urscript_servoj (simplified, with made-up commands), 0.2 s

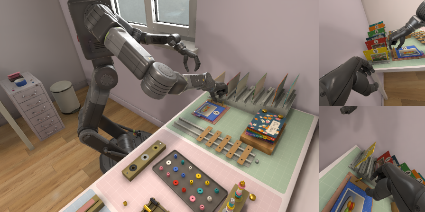R joints 40 56 -69 87 32 -19 25, 524 -304 54, 28 -4 -96, 85 47 23, 14, tips 15 26 125, 15 67 125, 6 43 74, -10 40 66, -21 39 59. L joints 41 21 -58 86 52 -44 16, 492 -41 116, -7 -37 -93, -80 58 -18, 31, tips 15 -24 124, 21 -70 125, 4 -69 125, -12 -70 122, -28 -72 109. Torso joints 393. Base. Camera 1 -998 644, 21 77 -60, 95 -31 -7
right: servoj([0.6948, 0.9821, -1.2081, 1.5259, 0.5650, -0.3397, 0.4442])
right: rq_move(219)
right: set_thumb([0.015, 0.026, 0.125])
right: set_index([0.015, 0.067, 0.125])
right: set_middle([0.006, 0.043, 0.074])
right: set_ring([-0.010, 0.040, 0.066])
right: set_little([-0.021, 0.039, 0.059])
left: servoj([0.7166, 0.3712, -1.0085, 1.5047, 0.9070, -0.7642, 0.2813])
left: rq_move(173)
left: set_thumb([0.015, -0.024, 0.124])
left: set_index([0.021, -0.070, 0.125])
left: set_middle([0.004, -0.069, 0.125])
left: set_ring([-0.012, -0.070, 0.122])
left: set_little([-0.028, -0.072, 0.109])
set_torso([0.393])
set_base([0.000, 0.000, 0.0000])

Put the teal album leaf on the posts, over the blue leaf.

right: servoj([0.6491, 1.0367, -1.1265, 1.5674, 0.5829, -0.3185, 0.5343])
right: rq_move(224)
right: set_thumb([0.015, 0.028, 0.125])
right: set_index([0.015, 0.066, 0.125])
right: set_middle([0.006, 0.043, 0.075])
left: set_middle([0.004, -0.070, 0.125])
set_base([0.000, 0.000, -0.0001])
